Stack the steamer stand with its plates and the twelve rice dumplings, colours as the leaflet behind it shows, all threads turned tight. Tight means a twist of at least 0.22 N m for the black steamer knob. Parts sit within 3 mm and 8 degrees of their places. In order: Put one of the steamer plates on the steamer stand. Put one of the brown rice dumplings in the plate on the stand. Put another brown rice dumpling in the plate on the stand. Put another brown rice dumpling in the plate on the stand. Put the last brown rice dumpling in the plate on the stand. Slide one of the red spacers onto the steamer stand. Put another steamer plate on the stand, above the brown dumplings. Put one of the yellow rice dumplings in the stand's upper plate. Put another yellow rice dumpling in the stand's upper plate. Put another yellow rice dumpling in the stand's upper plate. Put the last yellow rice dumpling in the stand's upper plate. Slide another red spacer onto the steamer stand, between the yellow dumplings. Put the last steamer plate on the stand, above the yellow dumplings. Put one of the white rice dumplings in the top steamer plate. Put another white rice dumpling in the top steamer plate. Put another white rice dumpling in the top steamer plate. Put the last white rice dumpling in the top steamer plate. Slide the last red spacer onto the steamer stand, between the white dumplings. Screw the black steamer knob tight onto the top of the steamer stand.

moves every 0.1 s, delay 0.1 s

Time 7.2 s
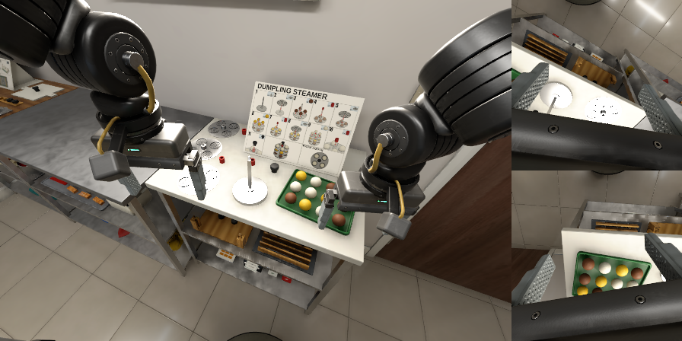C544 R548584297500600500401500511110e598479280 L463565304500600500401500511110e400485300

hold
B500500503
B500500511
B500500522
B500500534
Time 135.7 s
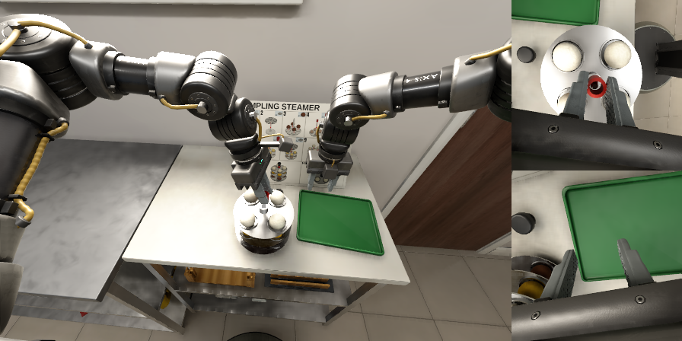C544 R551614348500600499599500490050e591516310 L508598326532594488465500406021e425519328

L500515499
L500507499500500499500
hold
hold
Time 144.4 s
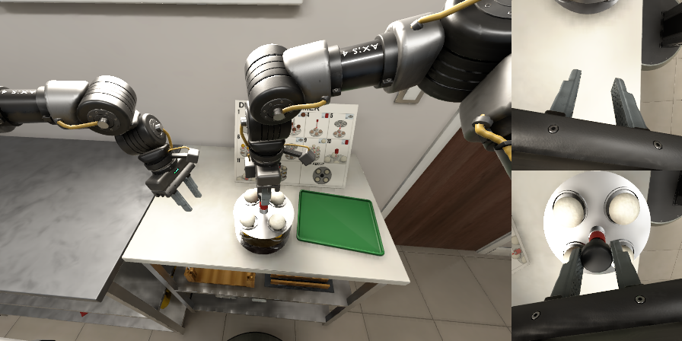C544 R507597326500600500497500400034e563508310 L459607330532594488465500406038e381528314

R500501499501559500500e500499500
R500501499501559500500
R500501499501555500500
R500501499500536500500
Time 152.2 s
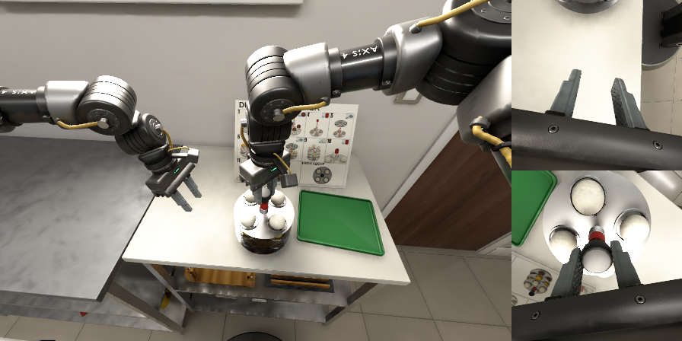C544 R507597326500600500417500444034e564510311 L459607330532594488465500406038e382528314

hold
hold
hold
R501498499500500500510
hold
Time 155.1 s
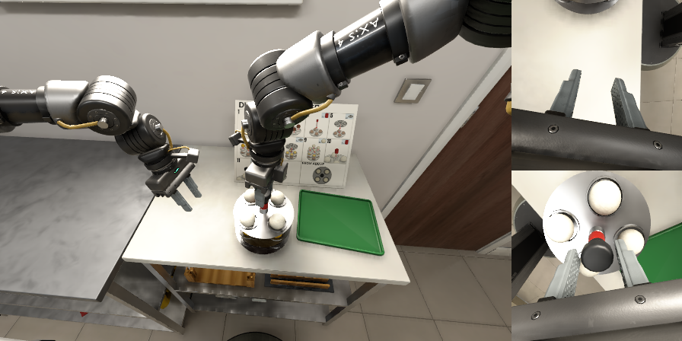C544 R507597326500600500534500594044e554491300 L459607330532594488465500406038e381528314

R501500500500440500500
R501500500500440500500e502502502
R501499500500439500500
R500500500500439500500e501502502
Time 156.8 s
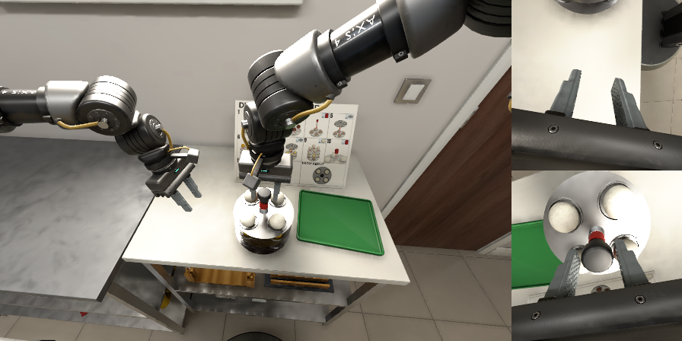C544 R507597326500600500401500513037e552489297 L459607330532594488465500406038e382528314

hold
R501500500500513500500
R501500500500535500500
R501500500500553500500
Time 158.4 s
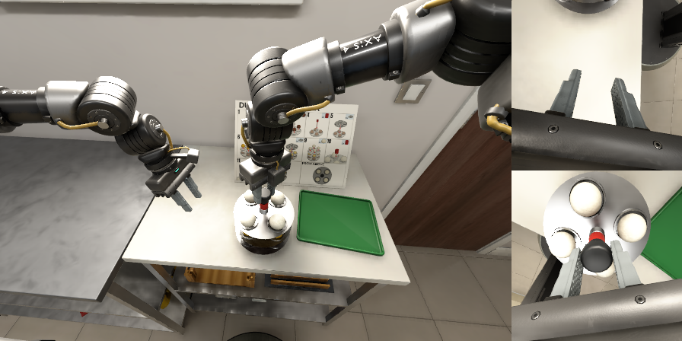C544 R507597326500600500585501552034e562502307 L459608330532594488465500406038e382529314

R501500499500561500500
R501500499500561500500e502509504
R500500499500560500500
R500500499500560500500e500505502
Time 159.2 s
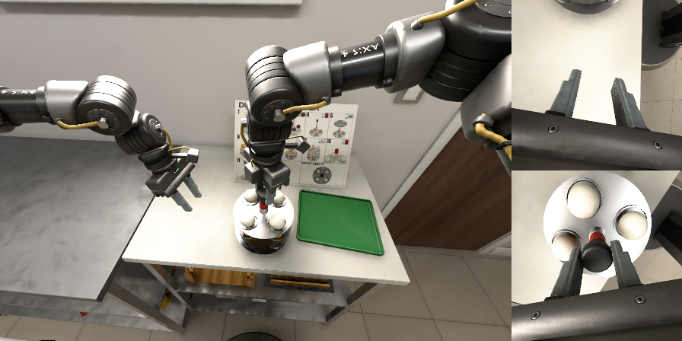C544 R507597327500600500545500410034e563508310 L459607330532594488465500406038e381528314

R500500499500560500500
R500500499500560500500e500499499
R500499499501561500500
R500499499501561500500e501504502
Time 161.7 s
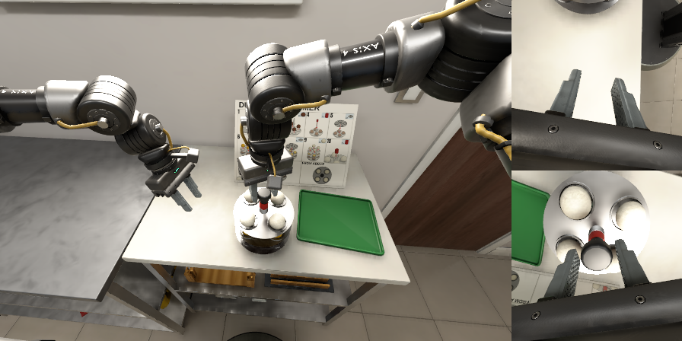C544 R507597326500600500406500465044e563508310 L459607330532594488465500406038e381528314

R500500500500466500500
R500500500500448500500e496488494
R500500499500440500500
R500500499500439500500
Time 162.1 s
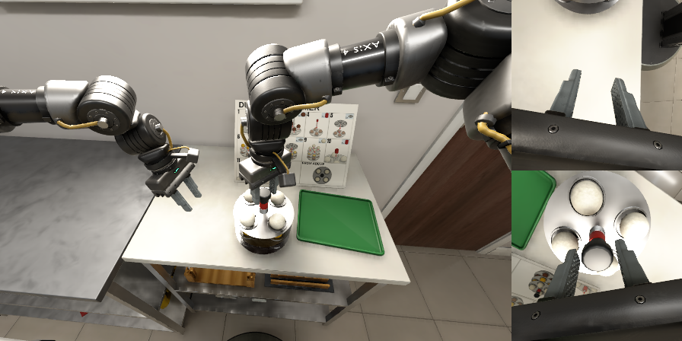C544 R507597326500600500426500433044e563506309 L459607330532594488465500406038e381528314

R500500499500440500500
R501499500500440500500e495487493
R501500500500439500500
R500499500500439500500
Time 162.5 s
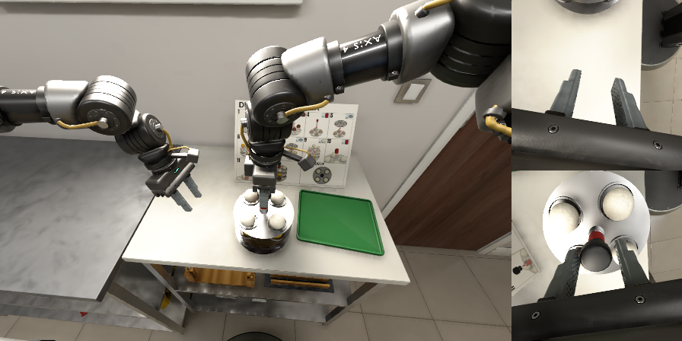C544 R507597326500600500500500400044e561502307 L459607330532594488465500406038e381528314

R500500500500439500500e494488492
R500500500500440500500
R500500500501440500500
R500499500500439500500
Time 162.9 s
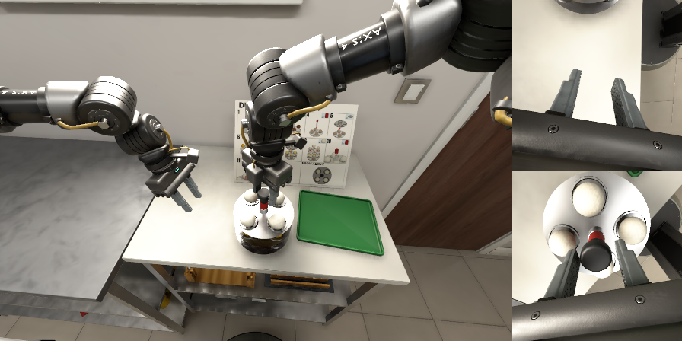C544 R507597326500600500574500432044e559497304 L459608330532594488465500406038e382529314

R500499500500438500500e492488491
R500500500500440500500
R500500500500439500500
R500500500500439500500
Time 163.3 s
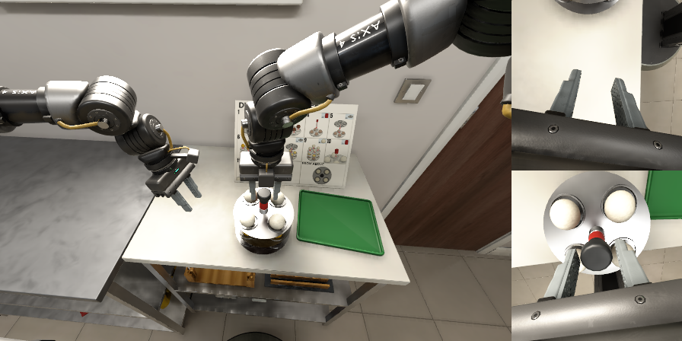C544 R507597326500600500600500509044e556493301 L459608330532594488465500406038e381529314

R500499500500439500500e497496496
R501500499500439500500
R501500500500439500500e501500500
R501500500500440500500
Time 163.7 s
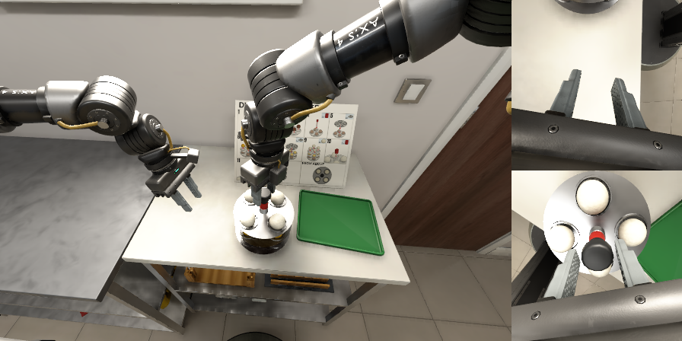C544 R507597326500600500561500579044e554491299 L459607330532594488465500406038e382528314

R500500500500440500500e502502502
R500499500500440500500
R500500500500439500500e501502502
R500499500500439500500
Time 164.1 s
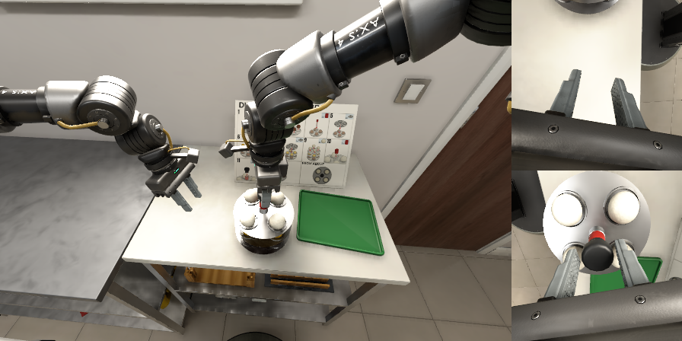C544 R507597326500600500483500599044e554491299 L459607330532594488465500406038e382528314

R500500499500439500500e501502502
R500500500500439499500
R500500500500439499500
R500499500500452500500
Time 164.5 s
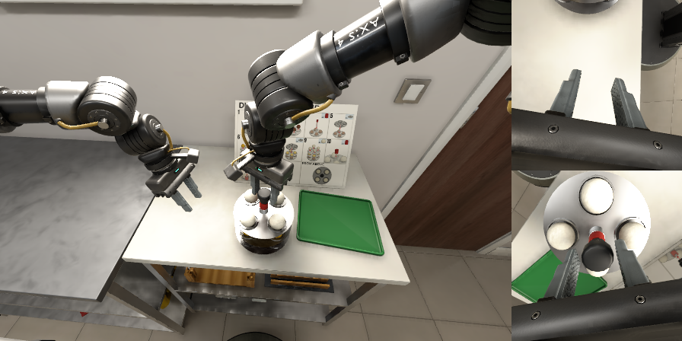C544 R507597326500600500416500554044e553491299 L459608330532594488465500406038e381529314

R500500499500474500500
hold
hold
R500500500500500500460
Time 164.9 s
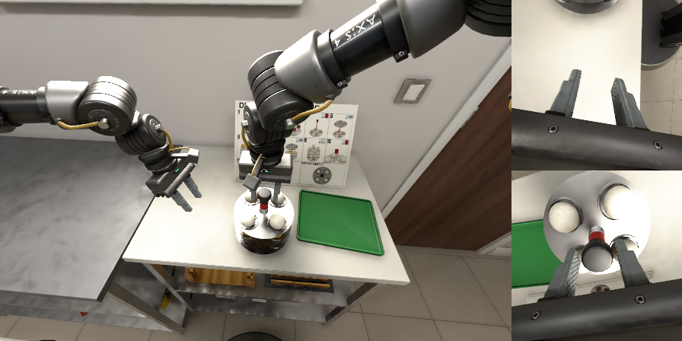C544 R507597326500600500401500513044e551489297 L459608330532594488465500406038e382529314

R500499500500500500460
R500499500500500500460
R501499500500501500490
R501499500500513500490
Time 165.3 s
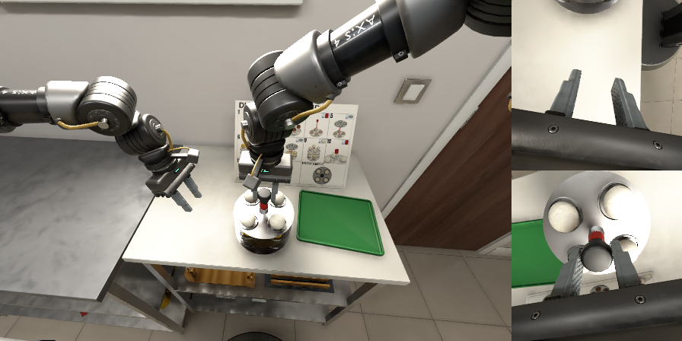C544 R507597326500600500401500512034e552489297 L459608330532594488465500406038e382529314

R501499500500535500490
R501499500500552500500
R501499500500559500500
R501499500500561500500
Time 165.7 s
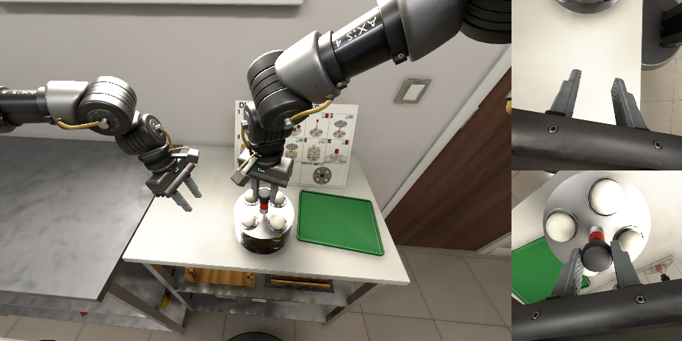C544 R507597326500600500413500549034e554491299 L459608330532594488465500406038e382529314

R501499500500561501500
R501499499500561501500e509509507
R501499499500560500500
R501499499501561500500
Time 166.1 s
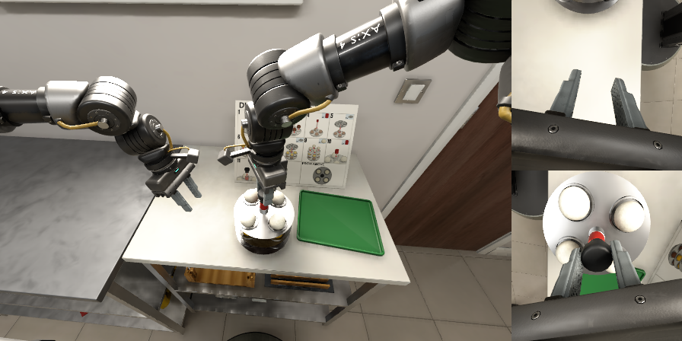C544 R507597326500600499477501597034e558495303 L459608330532594488465500406038e382529314

R501499499501561500500
R501499499501561500500
R501499499501561500500
R501499499501560500500e505509505
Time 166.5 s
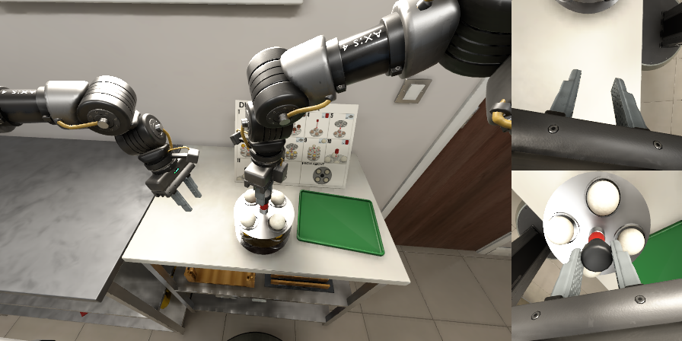C544 R507597326500600499557501582034e560500306 L459608330532594488465500406038e382528314

R501499499500560500500
R501499499500561500500
R501499499500561500500
R501499499500560500500e502508505
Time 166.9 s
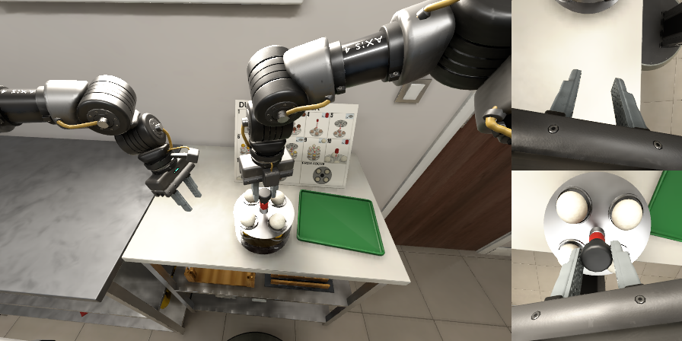C544 R507597327499600500599501514034e563504308 L459607330532594488465500406038e382528314

R500499498500560500500
R500499499500561500500
R500499499500561500500e500501500
R500499499500561500500
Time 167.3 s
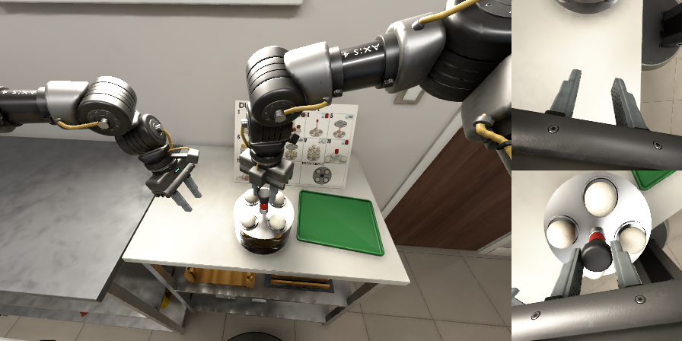C544 R507597326500600500578500437034e564508310 L459608330532594488465500406038e382529314

R500499499500561500500e499498499
R500499499500561500500e500497499
R500498499500561500500
R500498499500561500500e500497498
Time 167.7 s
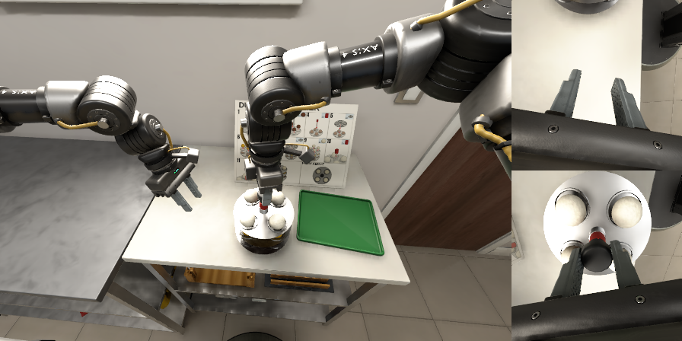C544 R507597326500600500506500400034e563508310 L459608330532594488465500406038e381528314

R500498499501561500500
R500498499501560500500e502502501
R500498499501560500500e502503502
R500498500501549500500e500495498
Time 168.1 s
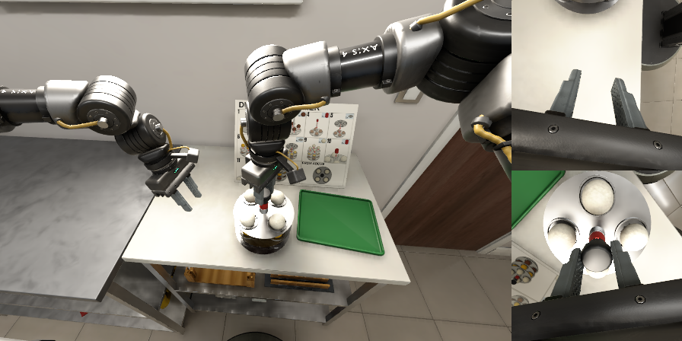C544 R507597326501600500431500428034e563509310 L459607330532594488465500406038e382528314

R500498500501527500500
hold
hold
hold
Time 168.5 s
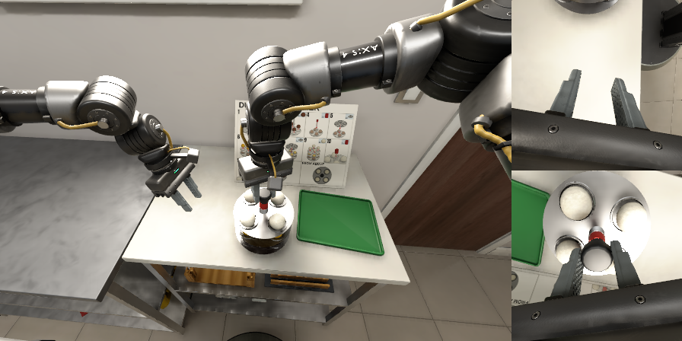C544 R507597326500600500406500465034e563508310 L459607330532594488465500406038e382528314

hold
R500498500500500500510
hold
hold
hold
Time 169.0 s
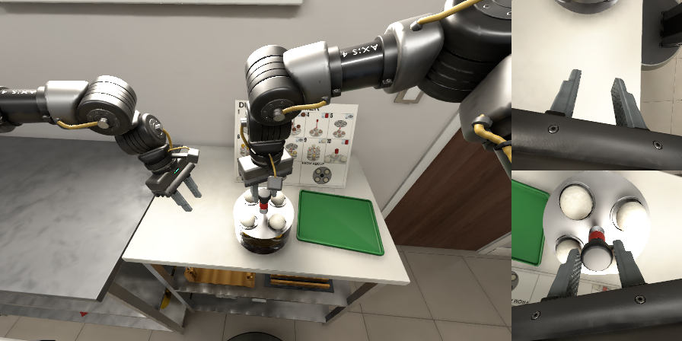C544 R507597326500600500406500465044e563508310 L459607330532594488465500406038e381528314

R501500499500496500500
R501501499500478500500
R500500500500458500500e497491495
R500500500500445500500
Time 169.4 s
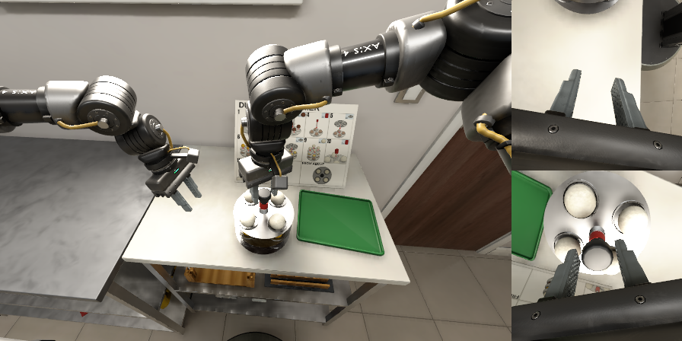C544 R507597326500600500414500448044e563508310 L459607330532594488465500406038e381528314

R500500500500443500500
R500500499500443500500e496488494
R500500499500443500500
R500499500500442500500
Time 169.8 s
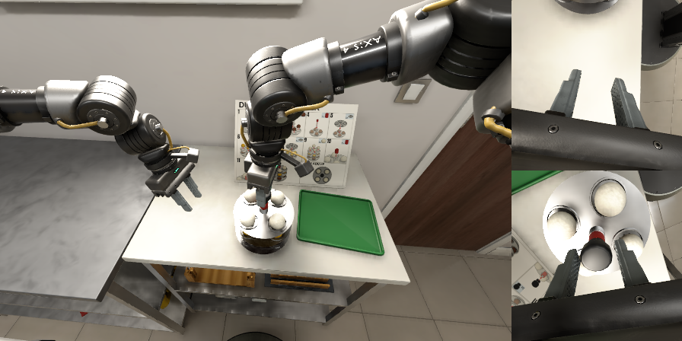C544 R507597326500600500475500403044e562504308 L459607330532594488465500406038e381528314

R500500500500443500500
R500500500500443500500e494488492
R500500500500443500500
R500499500500442500500
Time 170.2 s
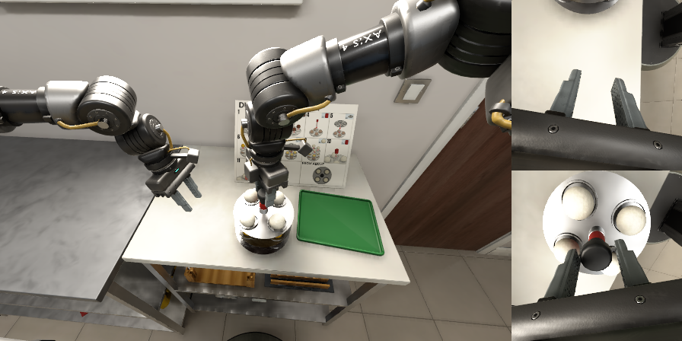C544 R507597326500600500551500414044e560499305 L459607330532594488465500406038e381528314

R500499500500442500500
R501500500501442500500e493488492
R500500500500442500500
R500500499500442500500
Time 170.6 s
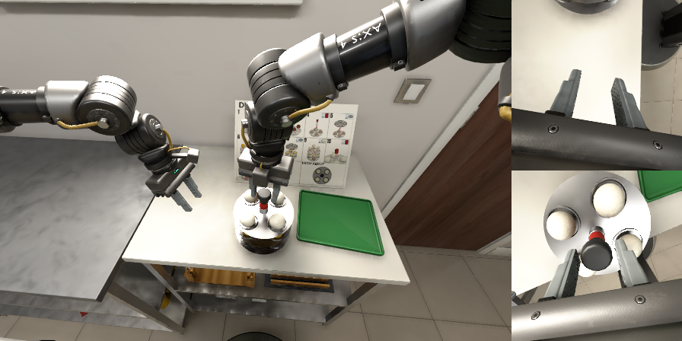C544 R507597326500600500597500476044e557495303 L459608330532594488465500406038e381529314

R500499499500442500500
R501499500500442500500
R500499500500443500500e497496496
R500500500500443500500
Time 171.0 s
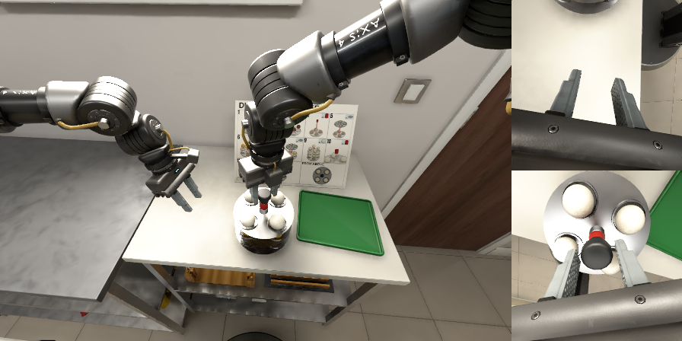C544 R507597326500600500586500552044e555492300 L459608330532594488465500406038e382529314

R500500500500442500500e500500500
R500500500500442500500
R500500500500443500500e502502502
R501500500500443500500
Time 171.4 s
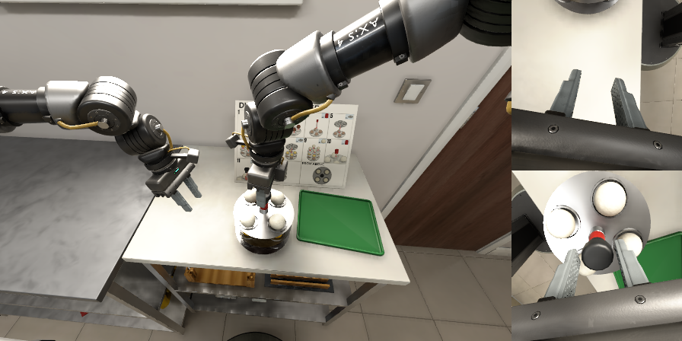C544 R507597326500600500523500597044e554491299 L459608330532594488465500406038e381529314

R501500500500443500500e502502502
R500499500500442500500
R500500500500442500500e500501500
R500500500500442500500e499500499
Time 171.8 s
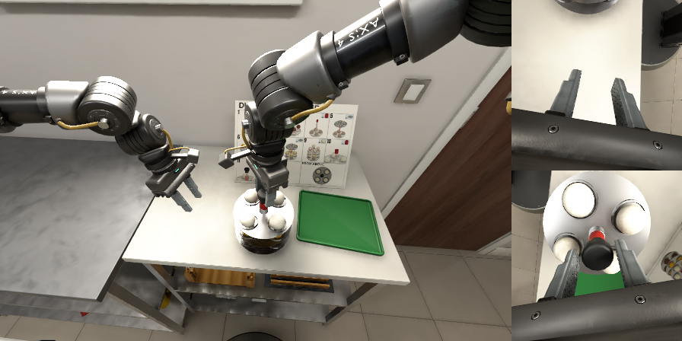C544 R507597326500600500448500585044e554491299 L459608330532594488465500406038e381529314

R500500499500446500500
R500499500500465499500
R500500500500485499500
R500500500
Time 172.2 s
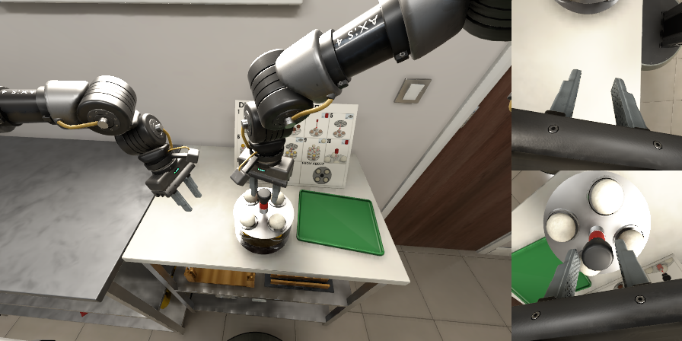C544 R507597326500600500409500540044e553490298 L459607330532594488465500406038e381528314

R500500500500500500460
R501500500500500500460
R501500500500500500460
R501500499500500500465
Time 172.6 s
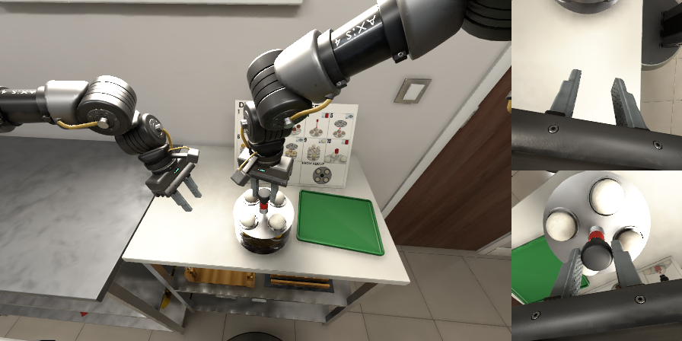C544 R507597326500600500408500539035e552490298 L459607330532594488465500406038e381528314

R501500499500504500500
R501500499500521500500
R501500499500541500500
R501500499500553501500
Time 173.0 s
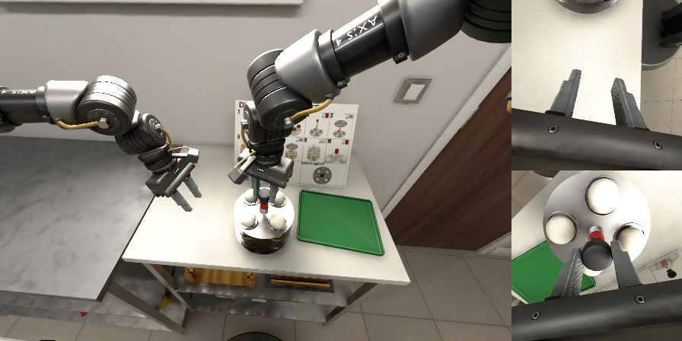C544 R507597326500600500416501555034e553490298 L459607330532594488465500406038e382528314

R501500499500556501500
R501500499500557501500
R501500499500557501500
R501500499501556500500
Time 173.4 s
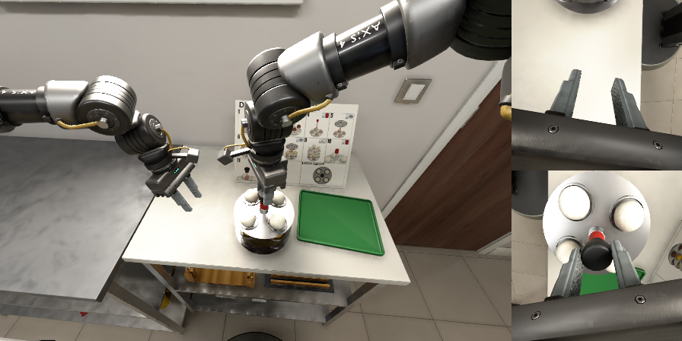C544 R507597326500600499477501597034e557494302 L459607330532594488465500406038e382528314

R501500499501556500500e506508506
R501500499501556500500
R501500499501557500500
R501499499501557500500
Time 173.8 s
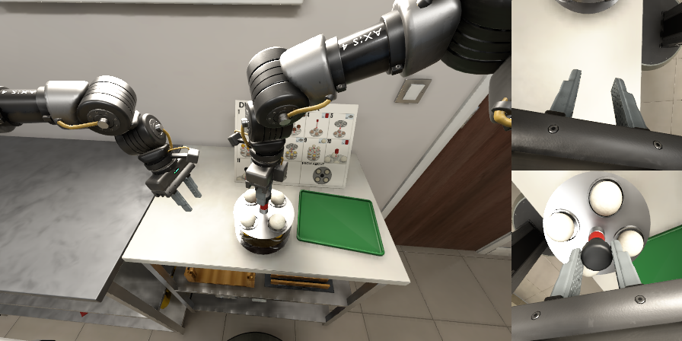C544 R507597326500600499550501587034e560498305 L459608330532594488465500406038e382528314

R501499499501557500500
R501499499501557500500e503508505
R501499499501557500500
R501499499500556500500
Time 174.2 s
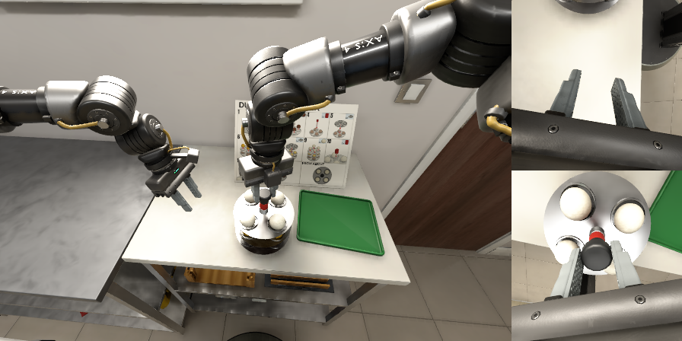C544 R507597326499600500596501527034e562503307 L459608330532594488465500406038e382529314

R501499499500556500500
R500499499500556500500
R500499499500556500500e501508504
R500499499500556500500e500505502
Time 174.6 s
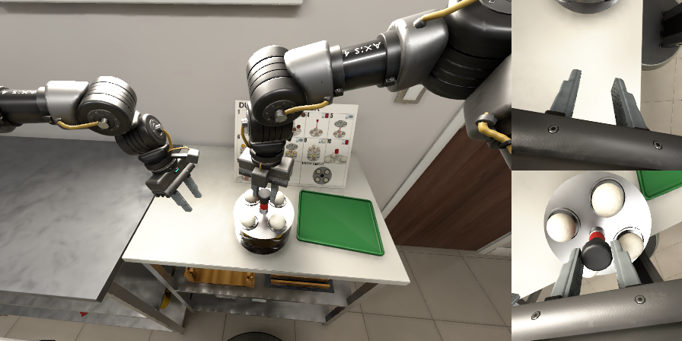C544 R507597326500600500588500453034e563507310 L459608330532594488465500406038e382529314

R500499499500556500500e499498499
R500499499500556500500
R500499499500555500500e500498499
R500499499500548500500e499496498
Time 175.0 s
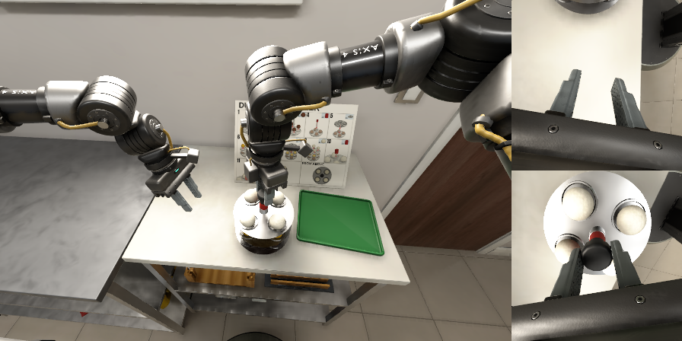C544 R507597326500600500532500405034e563508310 L459608330532594488465500406038e382528314

R500499499500541500500
R500500499500532500500
R500500499500525500500
R500501499500522500500e501502501
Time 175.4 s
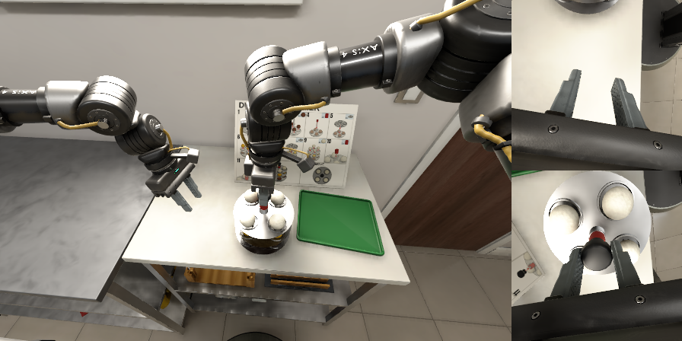C544 R507597326501600500481500402034e563508310 L459608330532594488465500406038e381528314

R500501499500520500500e500498499
R500501499500514500500
hold
hold
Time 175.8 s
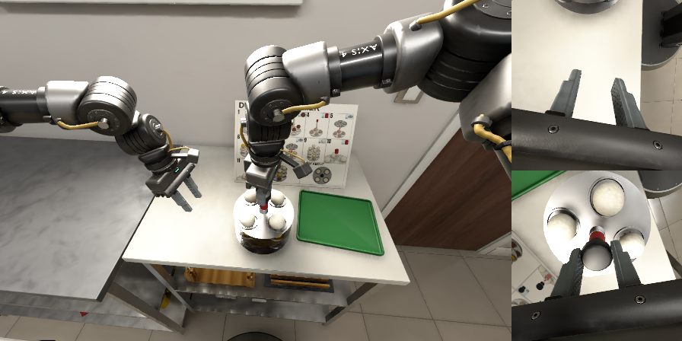C544 R507597326501600500460500408034e563508310 L459608330532594488465500406038e381529314

hold
R500501499500501500518
hold
hold
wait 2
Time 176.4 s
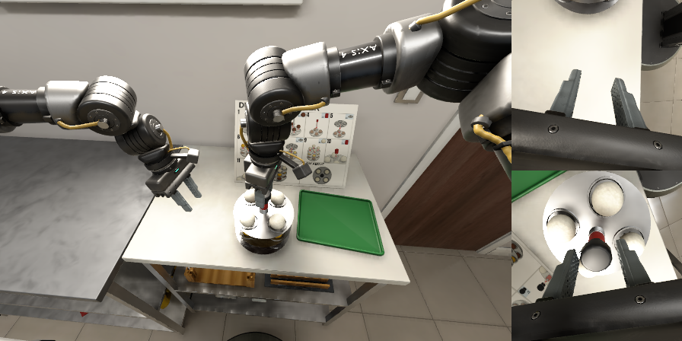C544 R507597326501600500459500409052e563508310 L459608330532594488465500406038e382529314

hold
R501495500
R500486500
R502477499
R506471497e507477488
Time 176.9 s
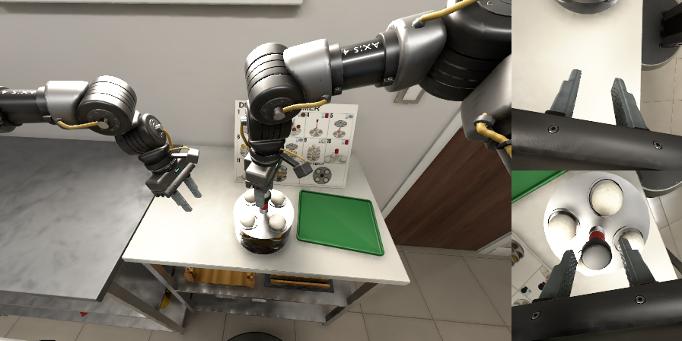C544 R507595326501600500459500409052e563507310 L459608330532594488465500406038e381528314

R514471492e514470483
R523474487e523471482
R530480484e531479485
R532485484
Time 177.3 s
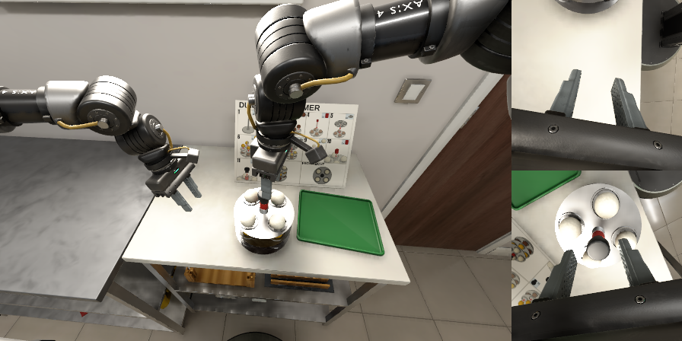C544 R512584324501600500459500409052e568497304 L459607330532594488465500406038e382528314

R527491486500500500500
R520495489
R512498493
hold
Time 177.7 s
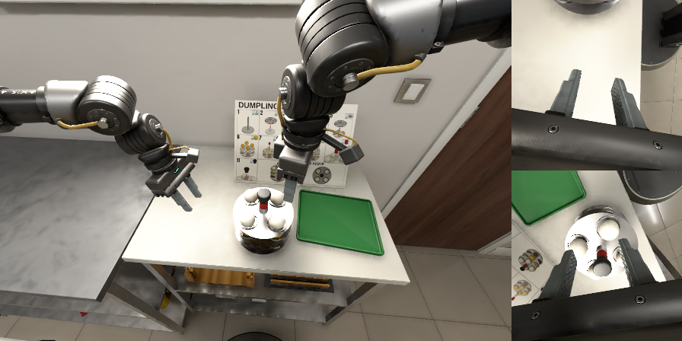C544 R522580318500600501459501409052e579493300 L459607330532594488465500406038e381528314

hold
hold
hold
hold
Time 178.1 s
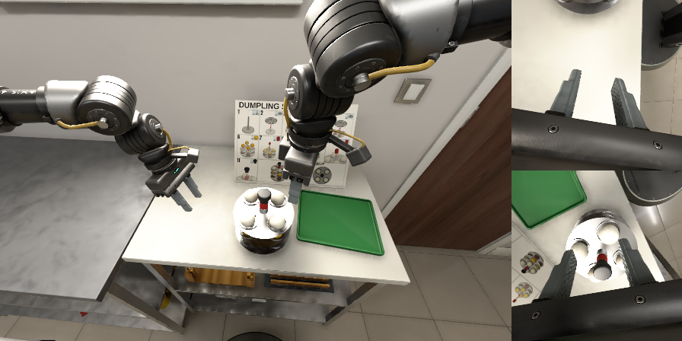C544 R523580317500600500459500409052e581493300 L459607330532594488465500406038e381528314

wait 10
R501500500
hold
hold
hold
hold
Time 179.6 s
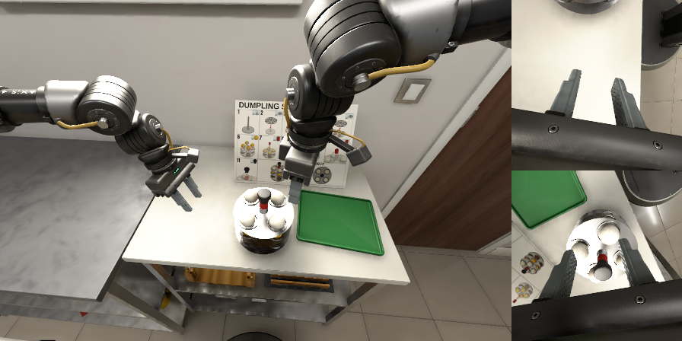C544 R524580317500600500459500409052e581493300 L459607330532594488465500406038e381528314

done
